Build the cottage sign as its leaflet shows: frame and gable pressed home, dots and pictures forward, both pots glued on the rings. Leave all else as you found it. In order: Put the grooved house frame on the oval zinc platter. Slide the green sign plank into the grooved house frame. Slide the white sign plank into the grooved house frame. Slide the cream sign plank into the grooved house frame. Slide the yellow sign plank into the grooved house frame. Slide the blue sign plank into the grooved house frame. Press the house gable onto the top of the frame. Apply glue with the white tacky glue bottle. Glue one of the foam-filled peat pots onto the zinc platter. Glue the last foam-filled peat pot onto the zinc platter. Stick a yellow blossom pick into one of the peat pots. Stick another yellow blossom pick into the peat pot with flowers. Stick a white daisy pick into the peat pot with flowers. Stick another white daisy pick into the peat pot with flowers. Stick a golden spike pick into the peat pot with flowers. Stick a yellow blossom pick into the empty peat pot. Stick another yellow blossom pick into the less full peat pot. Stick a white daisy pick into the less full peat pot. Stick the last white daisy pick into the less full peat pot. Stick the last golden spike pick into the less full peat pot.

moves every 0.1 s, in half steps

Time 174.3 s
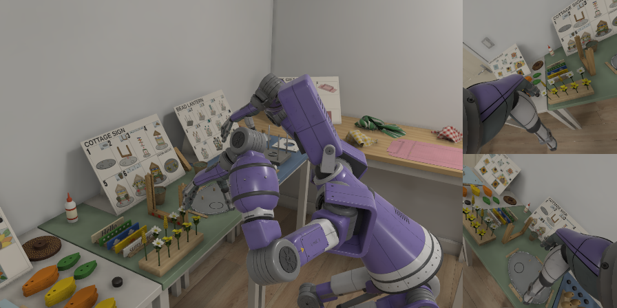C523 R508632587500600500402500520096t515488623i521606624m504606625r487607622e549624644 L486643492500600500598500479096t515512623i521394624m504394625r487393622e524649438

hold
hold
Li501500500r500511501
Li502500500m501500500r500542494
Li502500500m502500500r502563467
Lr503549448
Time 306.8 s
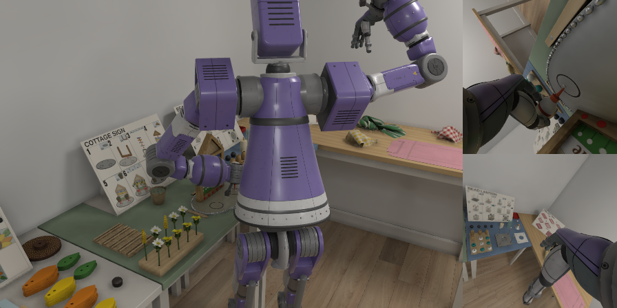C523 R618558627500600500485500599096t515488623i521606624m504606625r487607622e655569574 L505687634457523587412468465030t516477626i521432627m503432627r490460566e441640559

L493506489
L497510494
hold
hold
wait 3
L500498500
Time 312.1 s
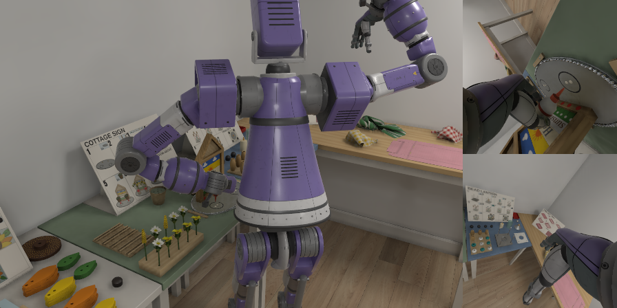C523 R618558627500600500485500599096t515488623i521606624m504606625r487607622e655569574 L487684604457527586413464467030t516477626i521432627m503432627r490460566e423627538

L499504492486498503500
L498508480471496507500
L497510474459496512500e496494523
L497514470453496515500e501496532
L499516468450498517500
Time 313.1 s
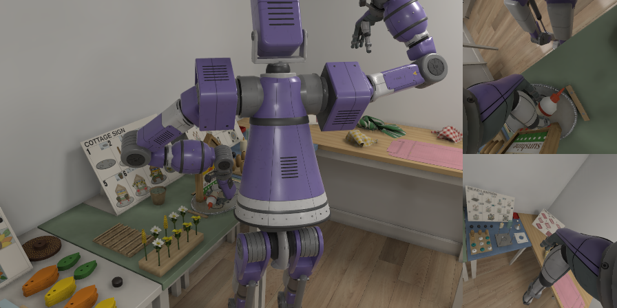C523 R618558627500600500485500599096t515488623i521606624m504606625r487607622e655569574 L483691588444565551428431508030t516477626i521432627m503432627r490460566e424626551

L462492468452512519500
L454488469454514519500
L442482468454516521500
L430476467454518521500
L420470466456518519500
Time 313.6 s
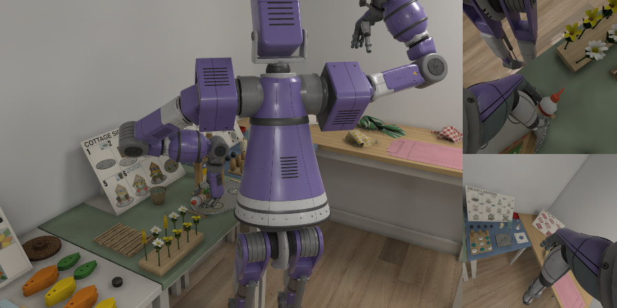C523 R618558627500600500485500599096t515488623i521606624m504606625r487607622e655569574 L469688578437572530445432549030t516477626i521432627m503432627r490460566e421619556

L412466467456520519500
L406462468458524519500
L402460468460526518500
L396462469462526520500
L394470471464528522500
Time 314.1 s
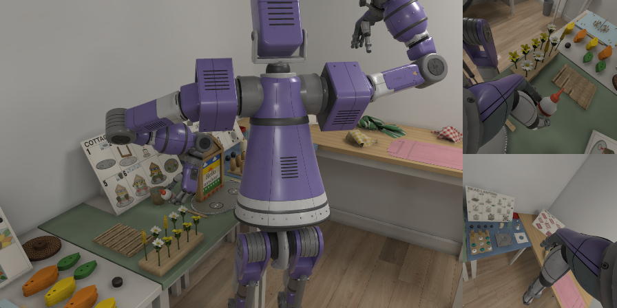C523 R618558627500600500485500599096t515488623i521606624m504606625r487607622e655569574 L444678569431570518471450582030t516477626i521432627m503432627r490460566e414606550

L391480475468532523500
L389488479474536525500
L390498485481538528500
L388506488485542530500
L387514492489544531500
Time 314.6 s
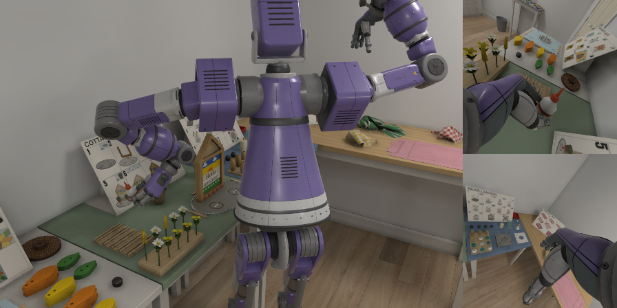C523 R618558627500600500485500599096t515488623i521606624m504606625r487607622e655569574 L414675564424558528511468594030t516477626i521432627m503432627r490460566e410599540

L387522496493546531500
L387530500495548531500
L390532504497548530500
L388532504495550531500
L390532504493550527500e502512500
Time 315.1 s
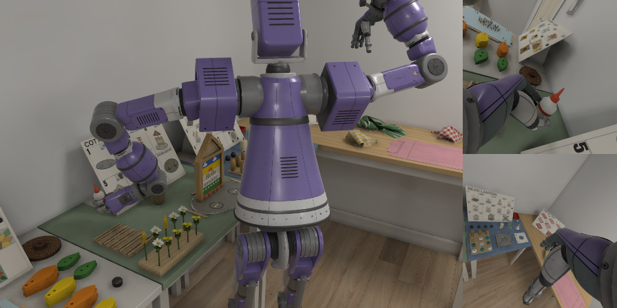C523 R618558627500600500485500599096t515488623i521606624m504606625r487607622e655569574 L383682565429539558557484581030t516477626i521432627m503432627r490460566e410598534

L390532504491550525500
L392530505490550523500
L406526504490542517500
L426520504489534513500
L460512502493520507500
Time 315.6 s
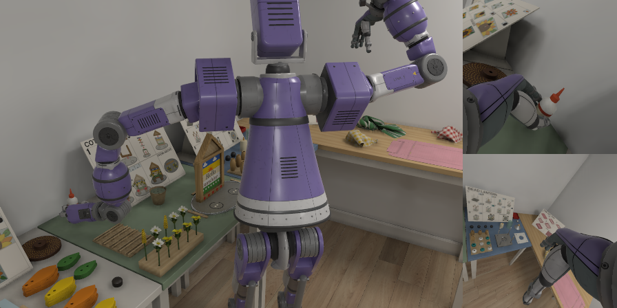C523 R618557627500600500485500599096t515488623i521606624m504606625r487607622e655569574 L358690567450533580586504551030t516477626i521432627m503432627r490460566e412606536

hold
L500500500
hold
L500502500
L500506500500500498500
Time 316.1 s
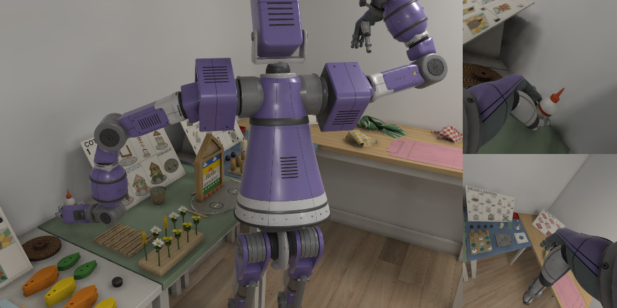C523 R618558627500600500485500599096t515488623i521606624m504606625r487607622e655569574 L356690567452534581587505549030t516477626i521432627m503432627r490460566e412607536

L502508500500500496500
L502508500499500494500
L502510500499500494500
L500508500
L500506500
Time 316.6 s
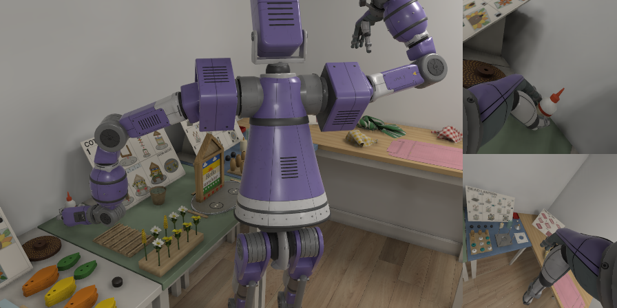C523 R618558627500600500485500599096t515488623i521606624m504606625r487607622e655569574 L357693567454536581587502549030t516477626i521432627m503432627r490460566e413607536

L500506500
L500506500
L500506500
L500506500
L500500500
